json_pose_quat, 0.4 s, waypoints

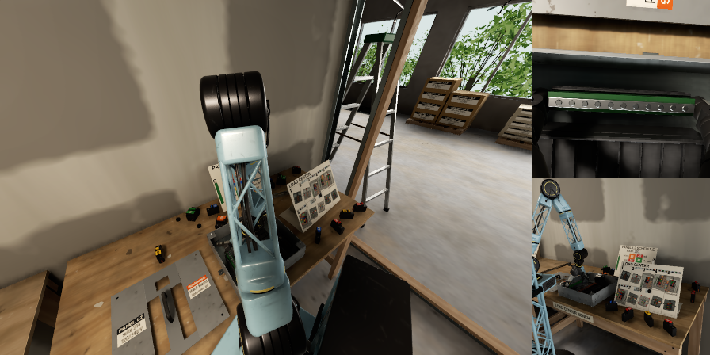R 338 -170 60, 16 37 -92, 94 -35 2, 147, tips 0 -86 176, 30 126 156, 0 84 178, -30 124 158. Base. Camera -15 130 836, 44 -70 -56, -84 -53 0
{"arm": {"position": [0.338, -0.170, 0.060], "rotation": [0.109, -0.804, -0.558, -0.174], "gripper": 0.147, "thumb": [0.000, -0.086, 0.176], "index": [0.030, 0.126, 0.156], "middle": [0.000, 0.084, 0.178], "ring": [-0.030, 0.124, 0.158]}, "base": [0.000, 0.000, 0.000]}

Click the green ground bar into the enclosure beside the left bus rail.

{"arm": {"position": [0.339, -0.171, 0.058], "rotation": [0.110, -0.806, -0.556, -0.169], "gripper": 0.132, "thumb": [0.000, -0.053, 0.181], "index": [0.030, 0.127, 0.154], "middle": [0.000, 0.033, 0.182], "ring": [-0.030, 0.125, 0.157]}}
